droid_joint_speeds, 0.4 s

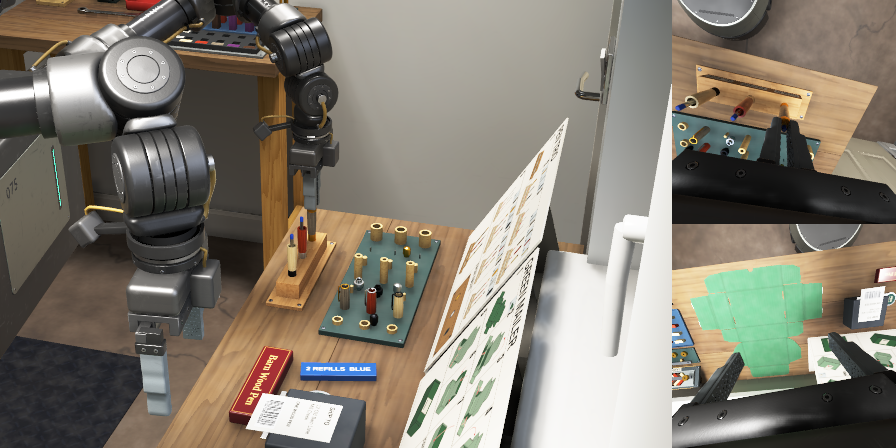R joints -20 147 30 92 -84 51 121, 458 -425 383, 0 0 -100, 0 100 0, 110. L joints 124 54 -127 116 -74 13 141, 454 396 117, 0 0 -100, 12 99 0, 9. Torso joints 671. Base. Camera 726 -1231 1022, -12 86 -50, 99 14 1

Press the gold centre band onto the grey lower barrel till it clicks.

[0.00, 0.00, 0.00, 0.00, 0.00, 0.00, 0.00, 0.00, -0.01, 0.00, 0.00, 0.00, 0.00, -0.01, 0.00, 0.78, 0.000, 0.000, 0.000, 0.000]
